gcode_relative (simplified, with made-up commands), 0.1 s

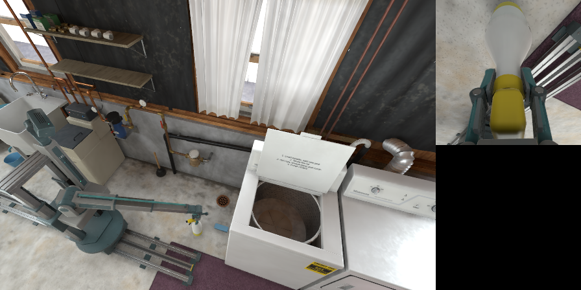R 881 327 308, -14 -10 -98, 59 -81 0, 34. Base. Camera 1294 -360 2253, -19 65 -74, 95 30 1

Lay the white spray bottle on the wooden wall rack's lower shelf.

G91 G1 X0.4 Y0.1 Z11.9 A0.0 B0.0 C0.0 S0.0
